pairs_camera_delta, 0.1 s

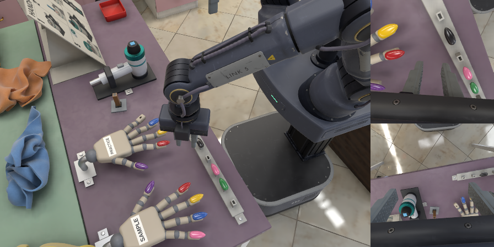R 44 -312 683, 5 56 82, 33 77 -55, 110. L 3 46 727, 4 57 82, 99 11 -12, 28. Base. Camera 716, -4 -56 -82

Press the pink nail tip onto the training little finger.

R: position x=+0 y=+0 z=+0 rotation rx=+0.0 ry=-0.1 rz=+0.1 | L: position x=+48 y=+39 z=-7 rotation rx=-0.9 ry=-11.4 rz=-16.8 | base forward=+0 left=+0 turn_left=+0.0
